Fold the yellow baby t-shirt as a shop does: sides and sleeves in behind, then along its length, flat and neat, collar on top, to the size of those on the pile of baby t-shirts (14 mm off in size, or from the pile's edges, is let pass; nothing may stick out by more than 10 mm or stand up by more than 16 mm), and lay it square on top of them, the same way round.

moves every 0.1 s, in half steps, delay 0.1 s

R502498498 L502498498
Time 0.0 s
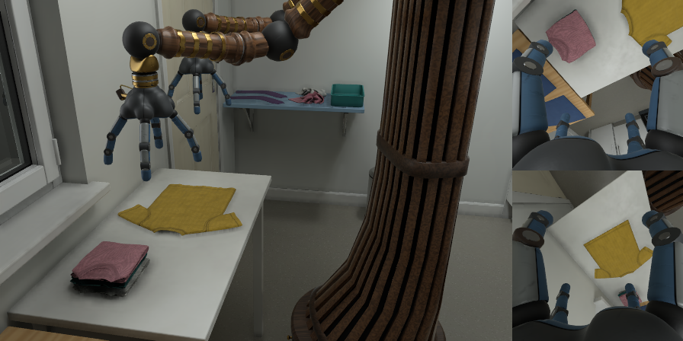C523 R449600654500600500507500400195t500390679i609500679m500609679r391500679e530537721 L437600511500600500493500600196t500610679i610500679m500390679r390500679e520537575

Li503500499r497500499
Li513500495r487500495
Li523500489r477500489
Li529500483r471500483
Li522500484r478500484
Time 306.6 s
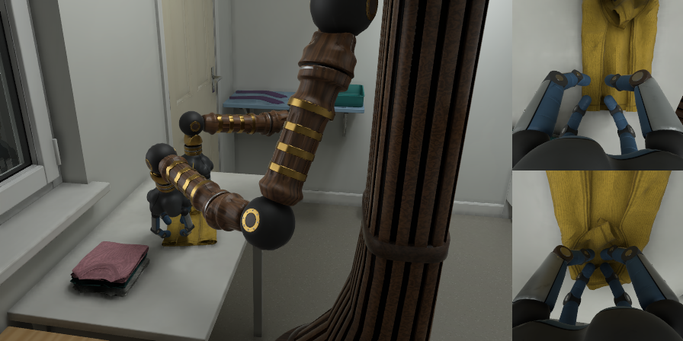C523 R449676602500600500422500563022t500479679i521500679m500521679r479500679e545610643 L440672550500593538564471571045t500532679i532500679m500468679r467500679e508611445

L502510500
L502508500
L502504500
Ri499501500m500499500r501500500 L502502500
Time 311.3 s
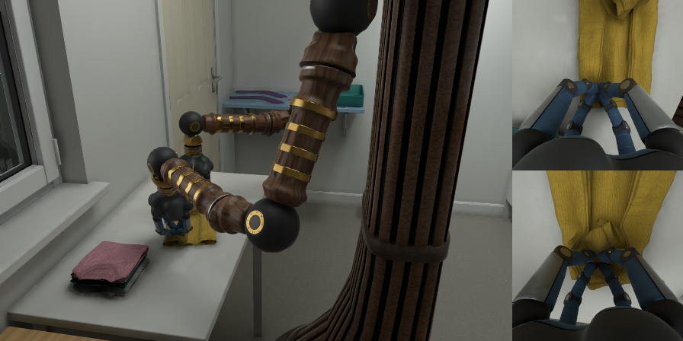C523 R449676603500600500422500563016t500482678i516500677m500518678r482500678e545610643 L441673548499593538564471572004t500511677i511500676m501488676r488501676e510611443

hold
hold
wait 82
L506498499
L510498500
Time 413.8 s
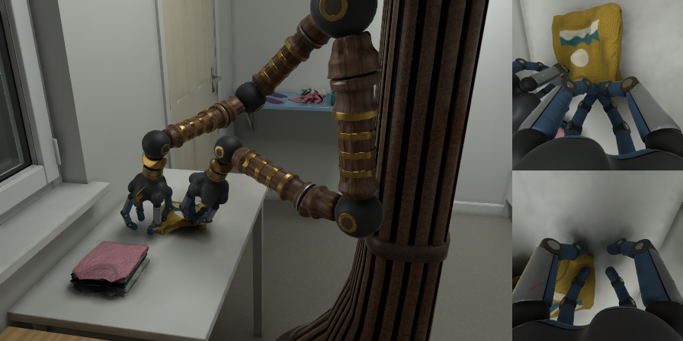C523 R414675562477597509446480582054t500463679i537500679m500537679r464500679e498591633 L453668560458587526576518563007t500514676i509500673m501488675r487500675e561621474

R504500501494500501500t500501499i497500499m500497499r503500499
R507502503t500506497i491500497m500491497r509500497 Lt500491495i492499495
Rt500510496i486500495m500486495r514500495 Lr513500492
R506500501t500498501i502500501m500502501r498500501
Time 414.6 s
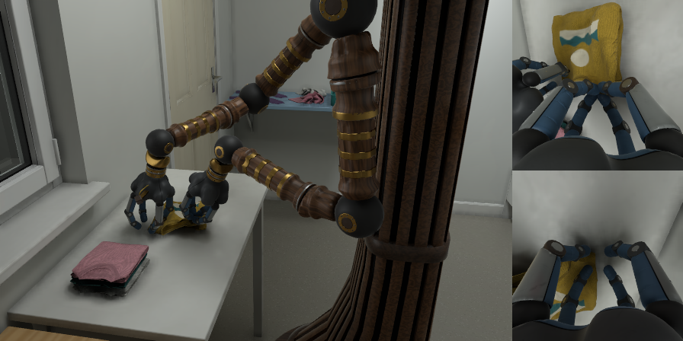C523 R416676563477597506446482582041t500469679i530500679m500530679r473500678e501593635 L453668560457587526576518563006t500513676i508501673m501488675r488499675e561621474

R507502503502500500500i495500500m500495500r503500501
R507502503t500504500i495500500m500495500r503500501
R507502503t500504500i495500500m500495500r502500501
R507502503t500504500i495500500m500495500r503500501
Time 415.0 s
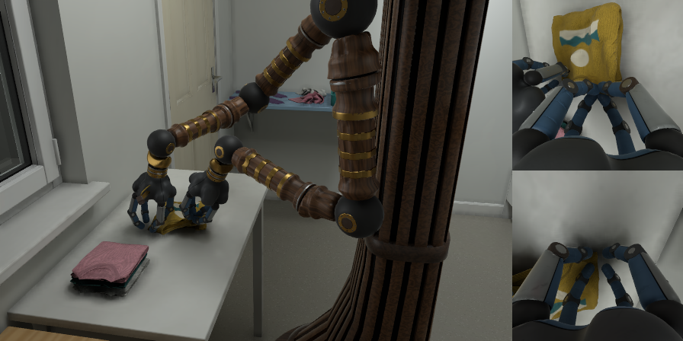C523 R417676564477597507446482582031t500474678i525500679m500525679r478500678e501592636 L453668560458587526576518563006t500513676i508501673m501488675r488499675e561621474

R507502503t500504500i495500500m500495500r502500501
R507504503502500502500t500504500i495500500m500495500r503500501
R507504503t500504500i495500500m500495500
R507504503502500500500t500504501
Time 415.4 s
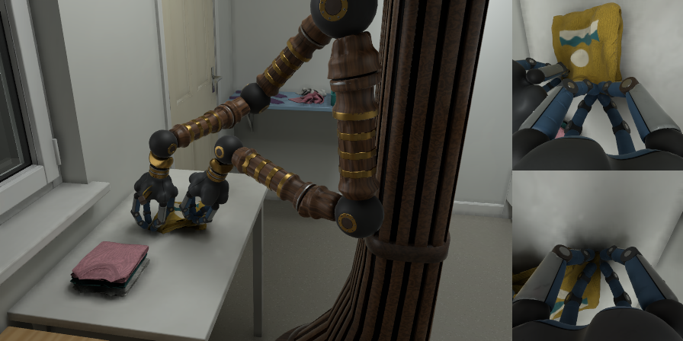C523 R418676564477597508446481582019t500480678i519500679m500519679r484501678e502593637 L453668560457587526576518563006t500513676i508501673m501488675r488499675e561621474

Rt500501500i498500499m500497499
Rt500505497i490500494m500489494r508499496
Rt500510494i483500490m500483490r515499492
Rt500512493i481500489m500481489r518499490
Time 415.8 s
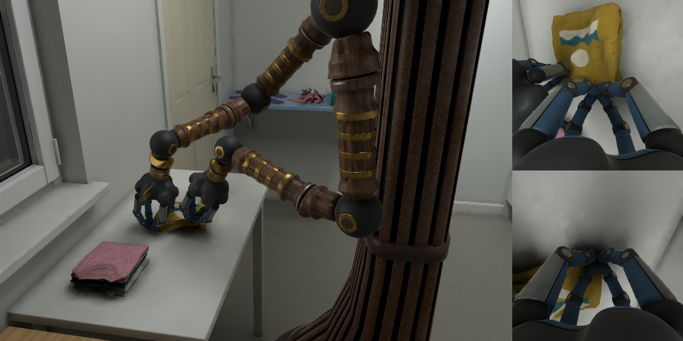C523 R418677565477597508446480582008t500484677i512500676m500511676r488501676e502593637 L453668560458587526576518563006t500513676i508501673m501488675r488499675e561621474

Rt500510495i487500493m500486492r514499492
Ri486500492
Rt500511494i485501491m500485490r515499490
Rr515499491
Rm500484490
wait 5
R502496500
R502490500 L502498500498502502500
R500486502502500500500t500509495i488500493m500487492r513499492 L502496500
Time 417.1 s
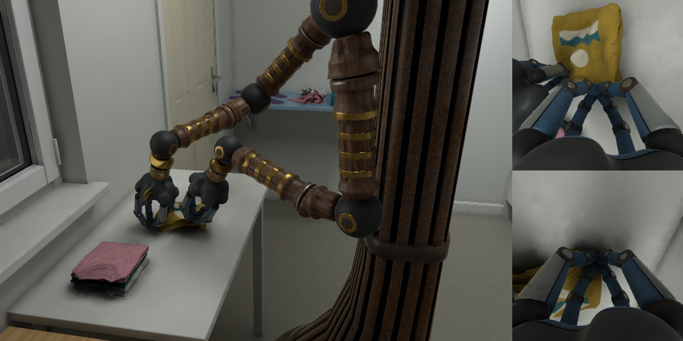C523 R418677565477597508446480582006t500485677i510500676m500510676r489501676e502593637 L453668560458587526576518563006t500513676i508501673m501488675r488499675e561621474

R500484502t500504498i494500497m500493497r507499497 L502496500496500501500
R500482500502500500500t500503498i496501498m500495497r505499497 L502494500
R500482502r505499497 L502494500498500500500
R501480504t500504498m500494497 L502494500496500501500
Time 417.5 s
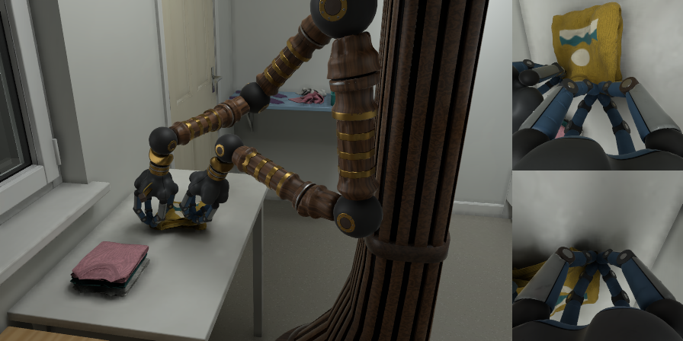C523 R418674565477597509446480582007t500484678i510499676m500511677r489501677e502592637 L453667560457587524576520562006t500513676i508501673m501488675r488499675e560621474

R501476504e491490507 L502492502
R501474506e491488509 L503488506496500501500
R499474508e493490509 L505486507494500501500
R500472510 L505482507494500503500
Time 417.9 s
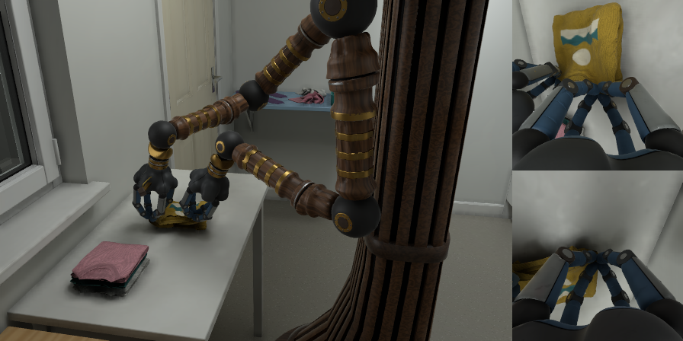C523 R418669566477597509446479582007t500484678i510499676m500511677r488501677e501590639 L453666560457587522576522561006t500513676i508501673m501488675r488499675e559622475

R502472510 L505482509496500503500
R502474510 L506480511494500501500
R502476510 L506482511494500501500
R500478510 L506482511494500501500
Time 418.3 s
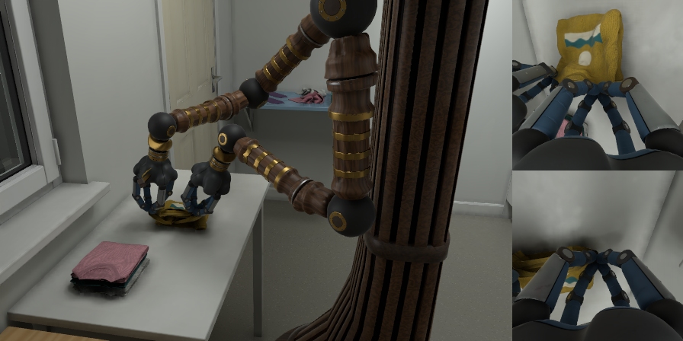C523 R418663569477597509446480582007t500484678i510499676m500511677r488501677e501589642 L454662562456588518576526560006t500513676i508501673m501488675r488499675e556622476

R502480510 L503482510494500501500
R502480510 L504482512496500501500
R502482510498500500500e500492512 L506484511496500501500
R503484508e500492512 L505486509494500501500
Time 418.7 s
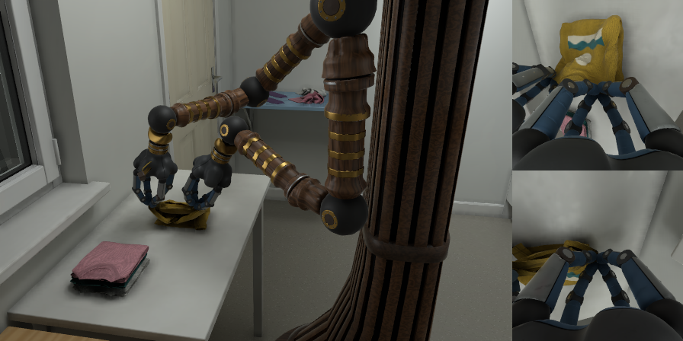C523 R418659571477597509446480582007t500484678i510499676m500511677r488501677e501588644 L455658565455588515575529559006t500513676i508501673m501488675r488499675e553622478

R503488506e499494508 L503488508
R503492504
L502496500
hold
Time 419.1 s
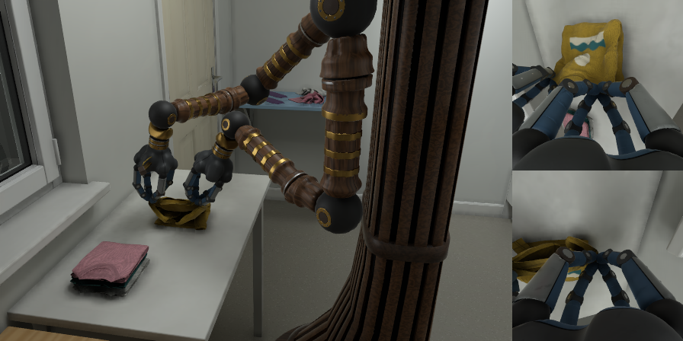C523 R418656573477597508446480582007t500484678i510499676m500511677r488501677e502587646 L455656567455588512575531558006t500513676i508501673m501488675r488499675e550622480

hold
hold
R503492504 L503494504498500500500
R505486507498500500500 L503486508
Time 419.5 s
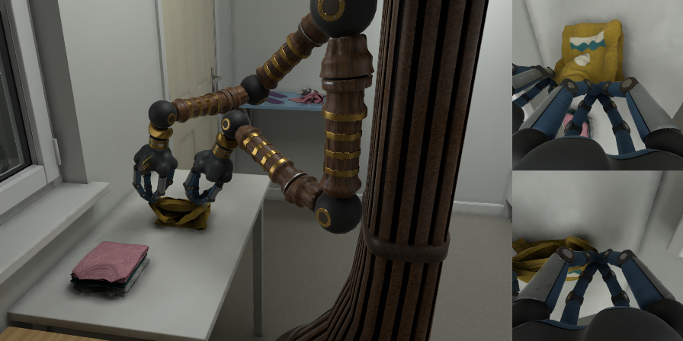C523 R418656573477597508446480582007t500484678i510499676m500511677r488501677e502587646 L455656567455588512575531558006t500513676i508501673m501488675r488499675e550622480

R506482511 L504482512498500500500
R506482513498500500500 L506482513498500500500
R506482515496500501500 L506480515498500500500
R507480517 L505480517496500501500
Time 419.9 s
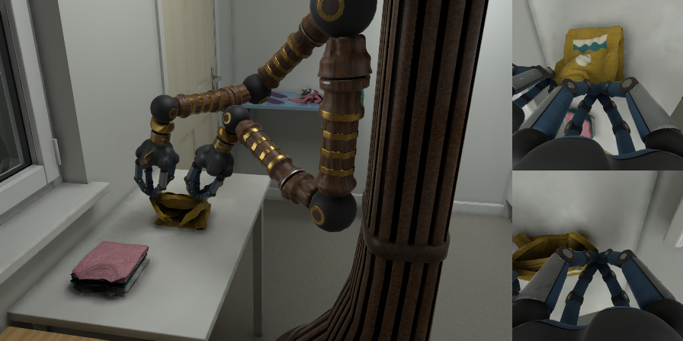C523 R419653576477597507446482582007t500484678i510499676m500511677r488501677e503587649 L456652570454588511575532558006t500513676i508501673m501488675r488499675e547622482

R507480517498500500500 L505480519
R505480521496500501500e512494523 L507482519496500501500
R508480523496500501500e514494524 L505480521
R508482525496500501500e516494524 L506480525496500501500
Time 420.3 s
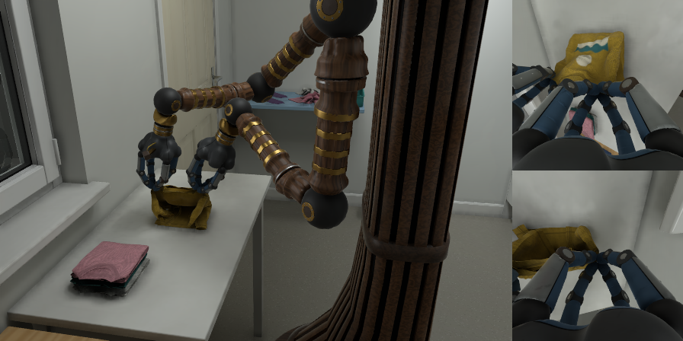C523 R420649580476597504446484583007t500484678i510499676m500511677r488501677e507587653 L457648574454588508575534557006t500513676i508501673m501488675r488499675e543622486

R508482527496500501500 L508482527496500501500
R507480529496500501500 L508482529496500501500
R507480533496500501500 L509482531494500501500
R507482535494500501500 L509482533494500501500
